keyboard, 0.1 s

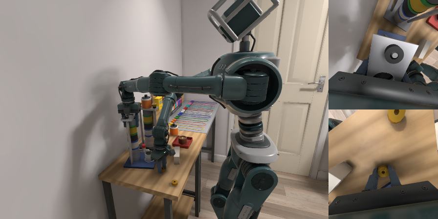R -42 593 824, 0 100 1, -59 1 -80, 28. L -198 382 932, 1 100 0, 99 -1 -13, 58. Base. Camera 608, -2 31 95, 100 5 0

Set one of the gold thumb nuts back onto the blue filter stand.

R> r3 x10 L> f1 x18
